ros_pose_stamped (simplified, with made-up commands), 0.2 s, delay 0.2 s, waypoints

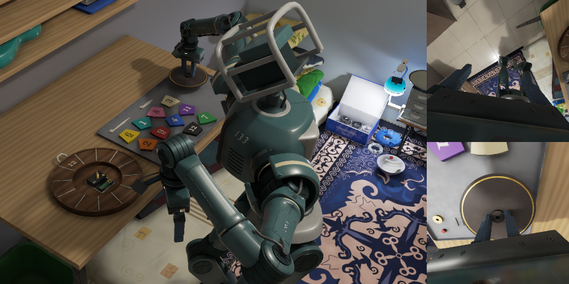R 94 -776 68, -1 -1 -100, 82 -58 0, 27. L 329 259 387, 0 0 -100, 0 -100 0, 110. Base. Camera 495 1154 1412, -20 -73 -65, -98 21 6
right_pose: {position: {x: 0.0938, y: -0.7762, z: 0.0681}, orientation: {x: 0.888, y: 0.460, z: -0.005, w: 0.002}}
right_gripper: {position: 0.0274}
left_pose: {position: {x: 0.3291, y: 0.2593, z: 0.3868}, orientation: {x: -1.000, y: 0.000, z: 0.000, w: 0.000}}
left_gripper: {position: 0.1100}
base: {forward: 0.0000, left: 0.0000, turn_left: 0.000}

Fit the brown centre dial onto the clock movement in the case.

right_pose: {position: {x: 0.1510, y: -0.7058, z: 0.0933}, orientation: {x: 0.888, y: 0.460, z: -0.008, w: 0.004}}
right_gripper: {position: 0.0014}
left_pose: {position: {x: 0.3296, y: 0.2584, z: 0.3863}, orientation: {x: -1.000, y: 0.000, z: 0.000, w: 0.000}}
base: {forward: 0.0005, left: 0.0002, turn_left: -0.001}
